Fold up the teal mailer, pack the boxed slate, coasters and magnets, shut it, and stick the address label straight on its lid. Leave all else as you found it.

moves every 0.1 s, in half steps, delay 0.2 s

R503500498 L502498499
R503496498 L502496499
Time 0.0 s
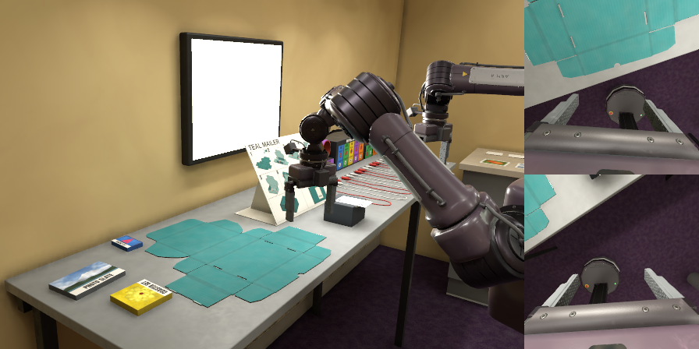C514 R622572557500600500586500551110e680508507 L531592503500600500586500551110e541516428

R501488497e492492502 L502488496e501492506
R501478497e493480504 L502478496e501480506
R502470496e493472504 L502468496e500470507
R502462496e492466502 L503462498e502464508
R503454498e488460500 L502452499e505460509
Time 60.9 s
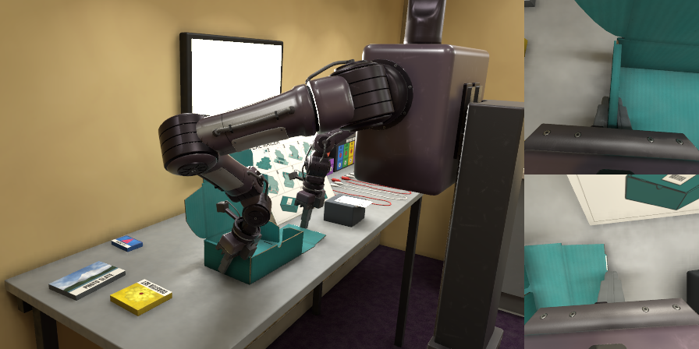C514 R538631593481598501561511579000e615522597 L478635515463588528563502578009e467536436

R453480435476494518500e502506499
R452500433482494513500e478512501
R470528464e477522500
R491544492e483522498
R500542496
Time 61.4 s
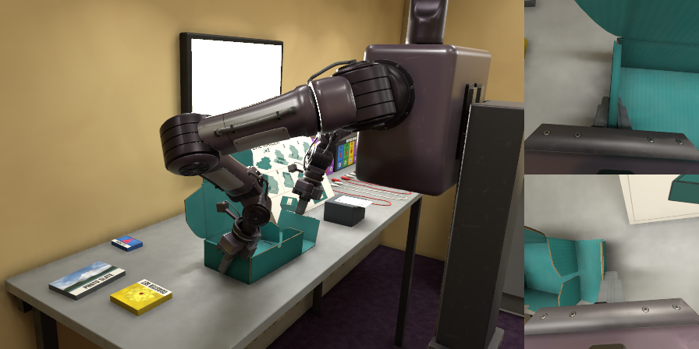C514 R529625582467593481554534577000e616522597 L478635515463588528563502578009e468536437

R496524489498500501508
R488494484497500502500
R485468478496498505528
R480452473494498506500
R476448466494498506540 L496512500
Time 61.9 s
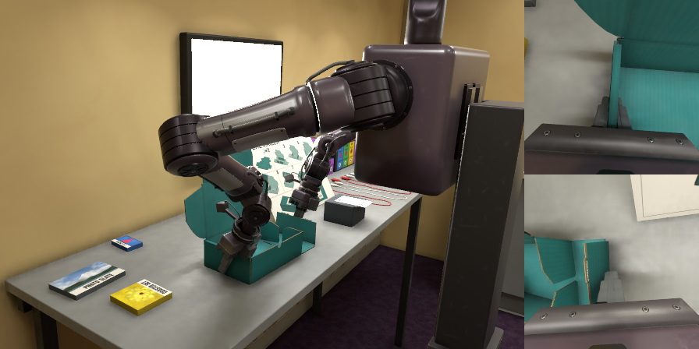C514 R527631579466592479553537576000e614525597 L478635515463588528563502578009e468536437

R474454462498498508529
R474464462500498512516
R469478458502498515500e491498501
R465490455507498517500e487502501
R463500456517500513500
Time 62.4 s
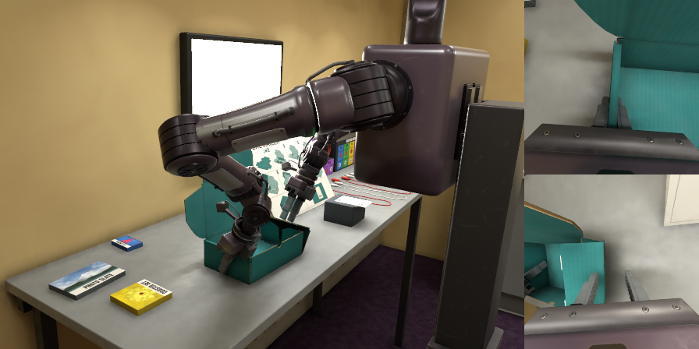C514 R521619572459588477549542576045e616524597 L478635515463588528563502578009e468536437

R467510459526504508500
R473520465540512502497
R482526469552518493497
R491534480551520489500
R496540489541520488500
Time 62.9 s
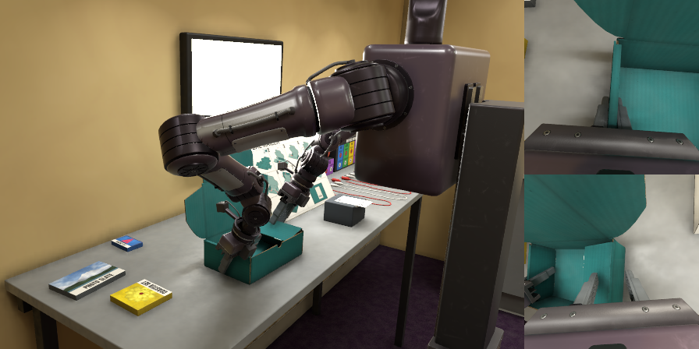C514 R512620562450586497548531582046e607527597 L478635515462588528563502578009e468536437

R501548495526514490500e422538469
R504550500513508495486e457528477
R507534505504502495500
R509516504498500497490
R511510507499500498490
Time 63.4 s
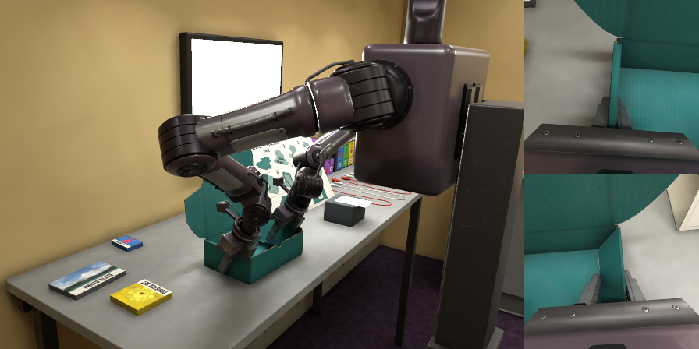C514 R511631560459585533562499578032e585536590 L478634515462588528563502578009e468536437

R510506510499500498482
R509506508
R504506502499500498492
hold
R502506499501498497494
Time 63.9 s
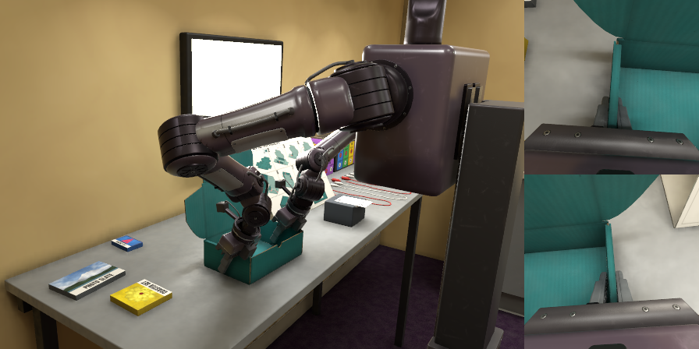C514 R513632561460586532562500578013e588536591 L478634515462588528563502578009e468536437

R502508499502498499494
R501508497502500499495
R501508497501500497495
hold
hold
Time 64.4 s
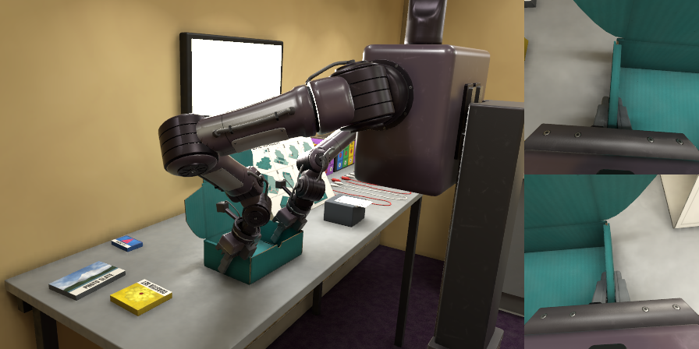C514 R513632562460586532562500578009e588536591 L478634515462588528563502578009e468536437

hold
R501508497499500498500
hold
R501508497499500498508 L496512500499498510508
R499516498
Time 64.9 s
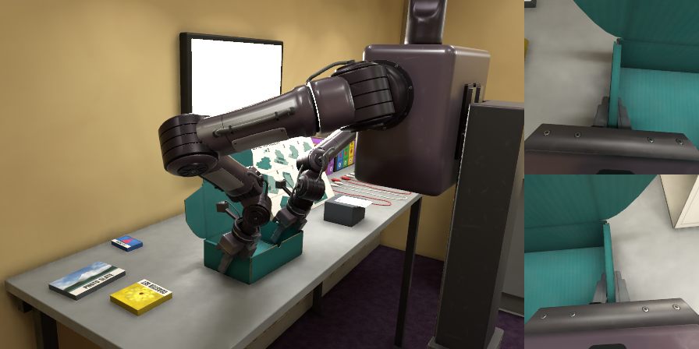C514 R513632562460586532562499578008e588536591 L478634515462588528563502578009e468536437

R499524498
R499530498
R500532500499500498508 L496510500499498510510
R498538501 L497502502502498508500
R497538502504498502500e487506494 L498492501505498504505
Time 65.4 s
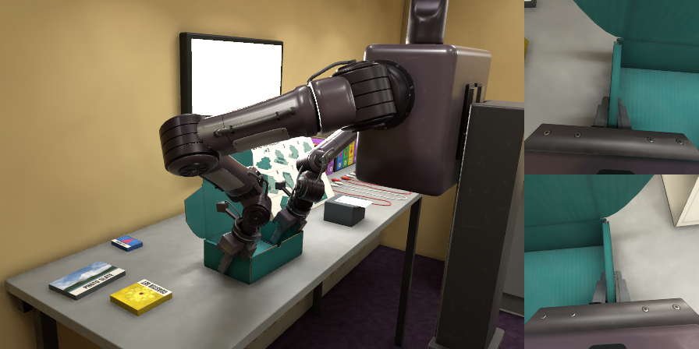C514 R513633562461586532562500578009e588537591 L478634515462588528563502578010e468536437

R497536502 L498482501506498503500
R498536504505500504508 L497478502505498501500
L497484502503500501500
hold
L497500502
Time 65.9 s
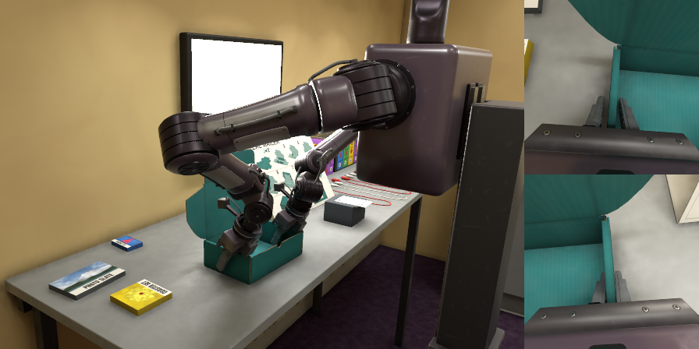C514 R514634561463588530562499578010e587537591 L478630515461587531562500578024e467534435

hold
hold
hold
L497502502
L494504501
L494504501
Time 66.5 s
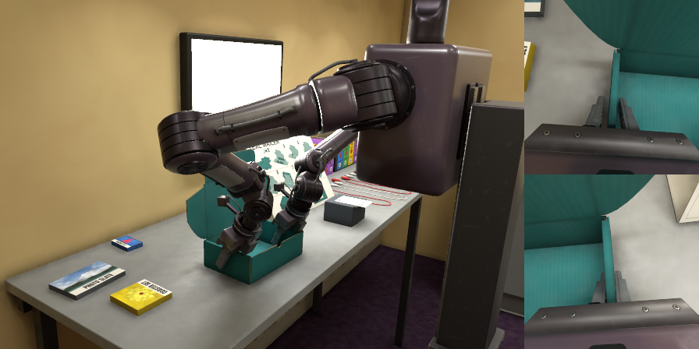C514 R514634561463588530562499578010e587537591 L477630515460586531562500578024e467534435

hold
hold
hold
hold
hold
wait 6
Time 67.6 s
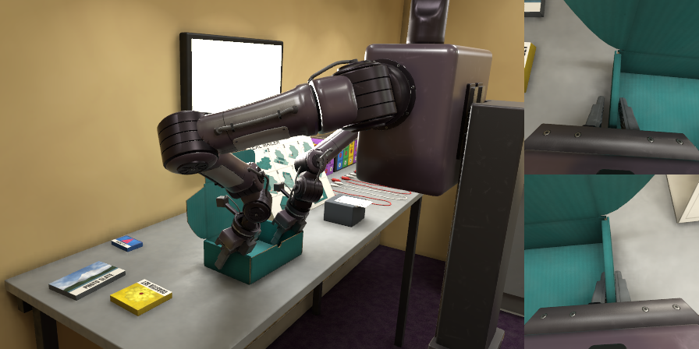C514 R514634561463588530562499578010e587537591 L477630515460586531562500578024e467534435

hold
hold
hold
hold
hold
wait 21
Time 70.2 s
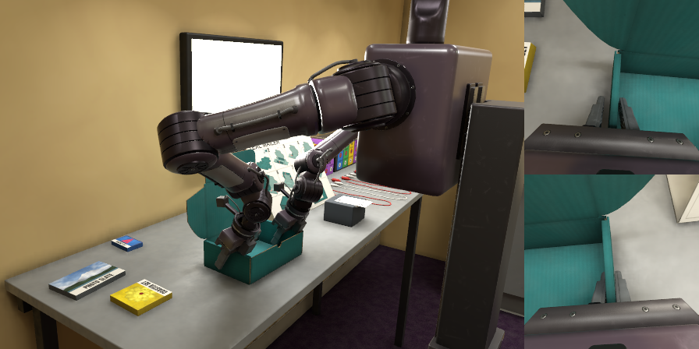C514 R514634561463588530562499578010e587537591 L477630515460586531562500578024e467534435

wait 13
R495518503506498506510
R495502503506498506514 L498494501499502498511e497490502
R495488503 L498452501494518490500e490462483
R498468504506498506500 L500410496490536483531e489436460
R503430498496482498500 L490406474486542483500
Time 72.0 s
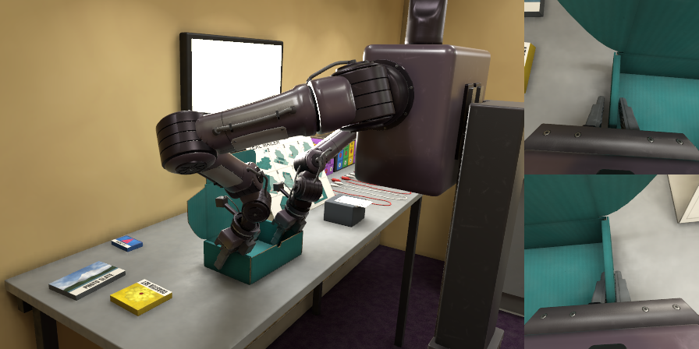C514 R513634562463588530562499579022e587537591 L476629516463588531564500577024e466531433

R509400495489462488500e535430528 L474424450485540486540
R527402507489446481500e551420528 L454456432484534493530
R551420524493436476500 L438484416486528499530
R576448540499428475500 L430498411487524501500
R594470547504424475500 L430498411487522501513
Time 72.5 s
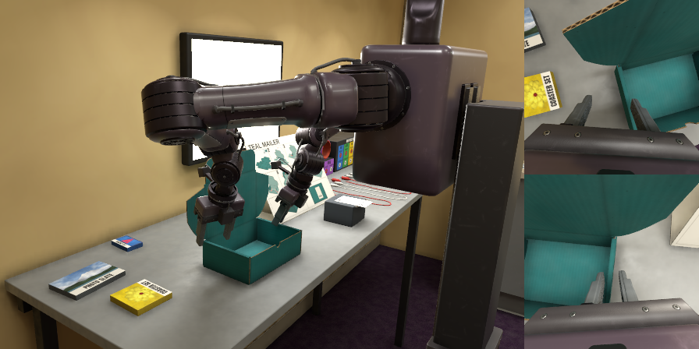C514 R517613563465593513533500594024e600520597 L468610504484595528587500549080e467517413

R603480551505422476500 L435498411487524501500e520484451
R599484547504426479500 L435496411487524501507
R563490529502454487500 L432496410486524499500
R521496509 L431498408486524499500
L429498409488524500500
